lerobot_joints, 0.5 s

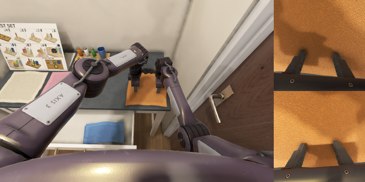R joints 26 -4 -9 67 -3 -93 -74, 578 -134 819, 0 -1 -100, 100 -5 0, 57. L joints 75 -14 -118 22 -66 15 41, 588 6 819, 0 0 -100, -100 4 0, 57. Torso joints 790. Base. Head 0 57. Camera 127 -1 1487, 54 0 -84, 0 -100 0
{"right_j1.pos": 26.1, "right_j2.pos": -4.3, "right_j3.pos": -9.1, "right_j4.pos": 66.7, "right_j5.pos": -2.9, "right_j6.pos": -93.0, "right_j7.pos": -74.4, "right_grip.pos": 52, "left_j1.pos": 74.9, "left_j2.pos": -14.1, "left_j3.pos": -117.7, "left_j4.pos": 22.2, "left_j5.pos": -66.5, "left_j6.pos": 15.3, "left_j7.pos": 40.7, "left_grip.pos": 52, "t1.pos": 790.5, "forward.pos": 0.0, "left.pos": 0.0, "turn_left.pos": 0.0, "pan.pos": 0.1, "tilt.pos": 57.3}

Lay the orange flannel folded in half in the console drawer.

{"right_j1.pos": 26.3, "right_j2.pos": -4.3, "right_j3.pos": -9.1, "right_j4.pos": 65.5, "right_j5.pos": -3.0, "right_j6.pos": -92.1, "right_j7.pos": -74.4, "right_grip.pos": 48, "left_j1.pos": 73.5, "left_j2.pos": -16.3, "left_j3.pos": -120.5, "left_j4.pos": 18.1, "left_j5.pos": -65.8, "left_j6.pos": 18.0, "left_j7.pos": 40.2, "left_grip.pos": 49, "t1.pos": 790.4, "forward.pos": 0.0, "left.pos": 0.2, "turn_left.pos": 0.0, "pan.pos": 0.2, "tilt.pos": 57.3}
